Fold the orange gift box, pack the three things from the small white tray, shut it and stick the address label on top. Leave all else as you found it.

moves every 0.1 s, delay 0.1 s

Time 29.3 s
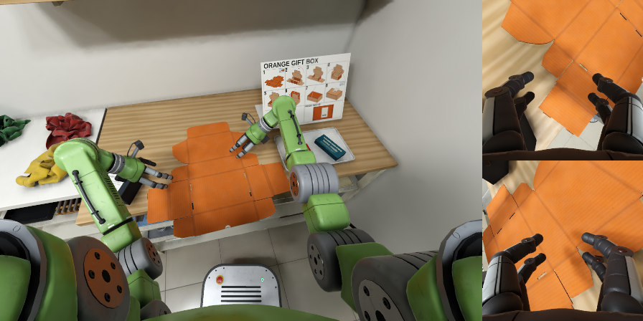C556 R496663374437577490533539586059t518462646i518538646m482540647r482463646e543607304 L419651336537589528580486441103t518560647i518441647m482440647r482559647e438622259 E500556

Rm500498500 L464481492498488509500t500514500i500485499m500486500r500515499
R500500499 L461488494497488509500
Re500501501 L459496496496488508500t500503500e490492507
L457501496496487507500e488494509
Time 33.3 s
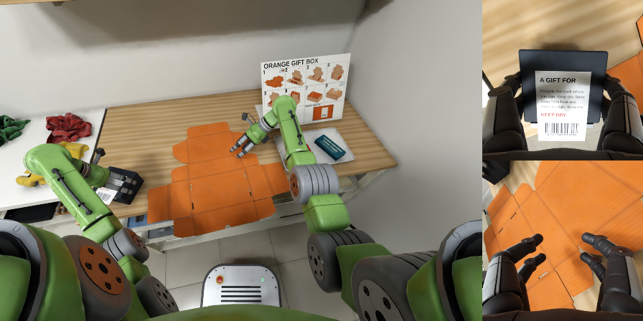C556 R497663374437577490533539586059t518462646i518538646m482538647r482463646e543608303 L381663333506597523597500475114t518565649i518435649m482435648r482565648e429624265 E500556

Lm500558498r500439497
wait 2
L501496499
L501492500500499500500
L501491508500494501500
L501491516501488501500e497498510
Re500497502 L500492522501485500500e495498514
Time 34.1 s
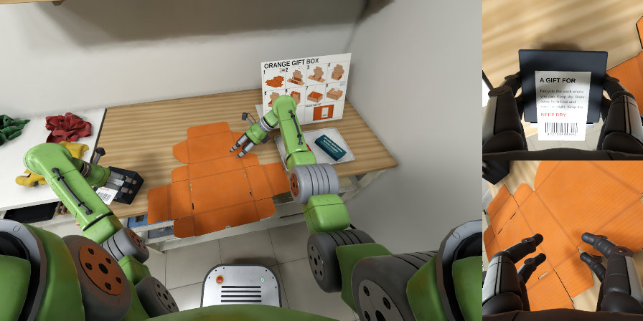C556 R497662374437577490533539586059t518462646i518538646m482538647r482463646e544608303 L381662334505597523598500480114t518565649i518435649m482435648r482565648e429623266 E500556

L500492525501484500500e495496514
L500492525501485501500e496494514
L500488522501485501500e497494513
L501488521501485500500
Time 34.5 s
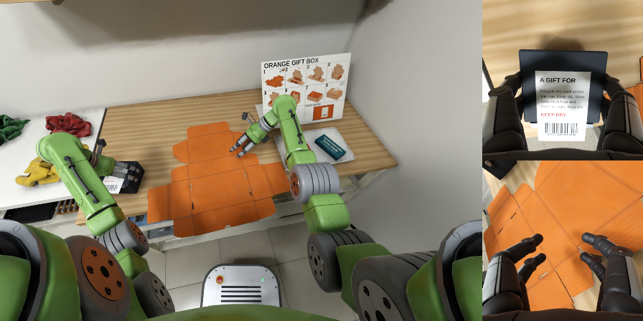C556 R497662374437577490533539586059t518462646i518538646m482538647r482463646e544607303 L381662343499597523600500503114t518565649i518435649m482435648r482565648e428622271 E500556

L500489521501486501500m500561497r500439497
L501491512501491501500
L501493503
L502495498
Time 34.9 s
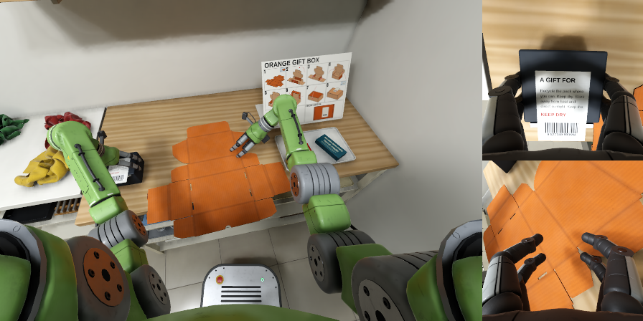C556 R497662373437577490533539586059t518462646i518538646m482538647r482463646e544606302 L381662350496597522598500519114t518565649i518435649m482435648r482565648e428621274 E500556

L502497497
hold
hold
L501498498
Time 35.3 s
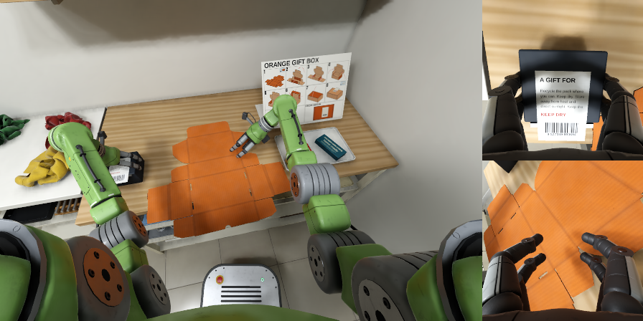C556 R497662373437577490533539586059t518462646i518538646m482538647r482463646e544606303 L381662350495597524598500519114t518565649i518435649m482435648r482565648e428621275 E500556

L501499498
L501500498
L501505499t500470503i500547501m500547502r500453502
Lt500490502i500516503m500516503r500484503
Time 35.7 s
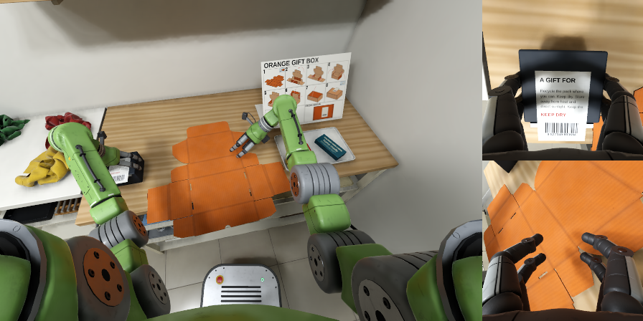C556 R497662374437577490533539586059t518462646i518538646m482538647r482463646e543607303 L380662351495597524598500519114t518565649i518435649m482435648r482565648e427621275 E500556

Lt500501500i500499500m500500501r500500501
Lt500501500m500499500r500501500
Lt500501501i500499501m500499501r500500501
Lt500501501i500499501r500500502
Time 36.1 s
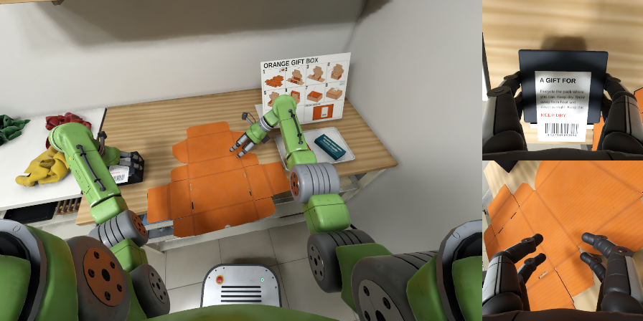C556 R497662374437577490533539586059t518462646i518538646m482538647r482463646e543606304 L380662351495597524598500519120t518569648i518433648m482431648r482569647e427621276 E500556

Li500500501r500499502
Lm500504502
Li500502501m500505503r500495502
Lm500506503r500494503
Li500503501m500507503r500493503
L502505498m500509503r500492503
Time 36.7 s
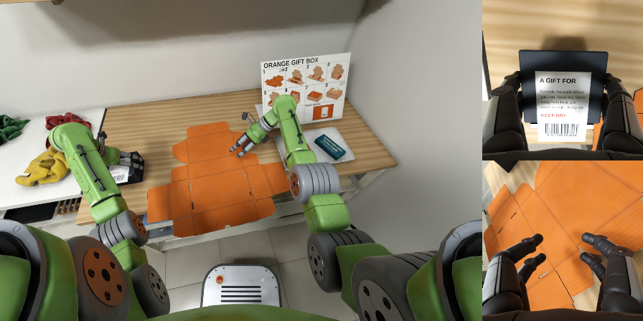C556 R497662374437577490533539586059t518462646i518538646m482538647r482463646e543606304 L380662351495597524598500519123t518571649i518431649m482430648r482572648e427621276 E500556

Lt500498501m500510503r500490503
Lm500511503r500490503
Li500503501r500490503
L502501498m500511503r500490503
L502496498r500489503
L501490498t500497500m500511503
L501484498r500490503
L502477498t500498500i500503501
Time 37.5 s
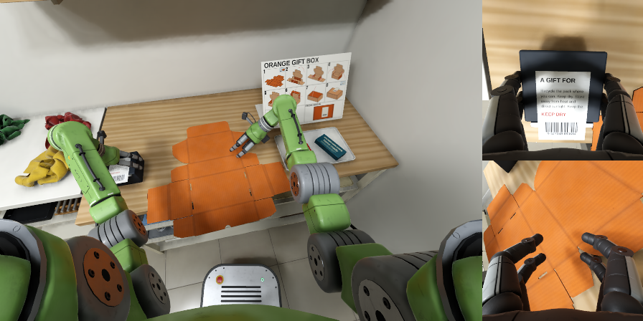C556 R497662374437577490533539586059t518462646i518538646m482538647r482463646e544606303 L381660350495597524598500519121t518569649i518432649m482433649r482568649e427620275 E500556

L502467498
L512467495502505500500t500500497i500494497m500495498r500504498
L530482489505514498500t500494498i500492497m500491497r500509497
Re500498502 L544495485507521497500t500492498e519513476
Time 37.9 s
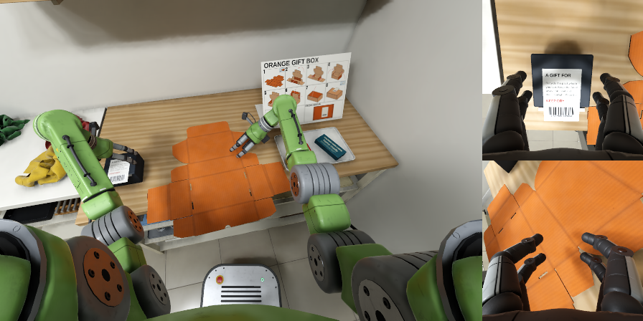C556 R497662374437577490533539586059t518462646i518538646m482538647r482463646e543606303 L384648350496596526599500514119t518567648i518432649m482435650r482565649e429616273 E500556

L549499483508523496500t500489499m500494498e520513473
L550500483507524494500t500491499r500502499e518509475
L549500483506525492500t500493499e515505479
L545505486505525491500t500496500
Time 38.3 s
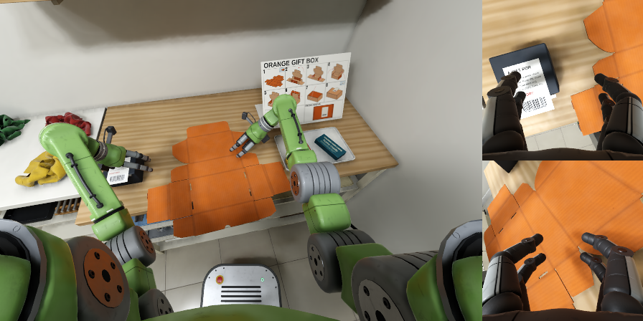C556 R497662374437577490533539586059t518462646i518538646m482538647r482463646e543606304 L404647344512593535598495481113t518555646i518426647m482427647r482573647e437621262 E500556

L539512490505524490500r500501500
L533520493504524490500
L529526495502524489500t500499500
L526528497501524489500
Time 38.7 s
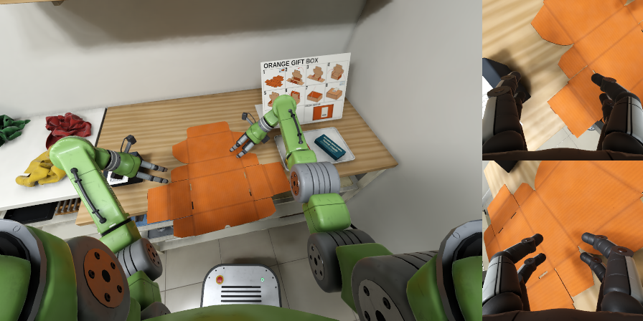C556 R497662374437577490533539586059t518462646i518538646m482538647r482463646e543606304 L422655340539586531581483444110t518552646i518426647m482427647r482574647e439623259 E500556

L526528498500524489500t500504501i500511503m500511503r500489503
L521522498500518492500t500488502i500536506m500536506r500464506
L511510499500509496500t500506500i500503499m500503499r500497499
Lt500501499i500499496m500499496r500501496
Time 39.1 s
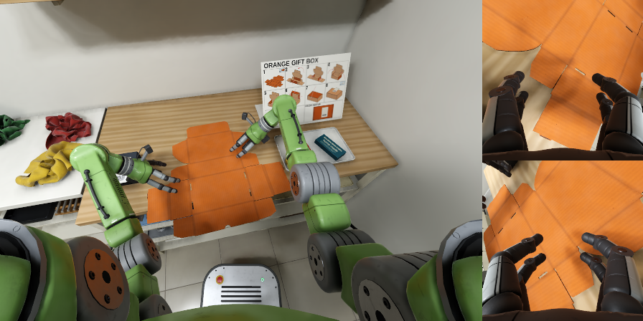C556 R497662374437577490533539586059t518462646i518538646m482538647r482463646e543606303 L430664339555581519562475426087t518548648i518445652m482446651r482555651e437624263 E500556

Lt500505499i500494495m500494495r500506495
L500499498t500498499i500504497m500504497r500496497
Lt500494499i500509499m500510499r500490499
L500500499t500492500i500511500m500512500r500488500
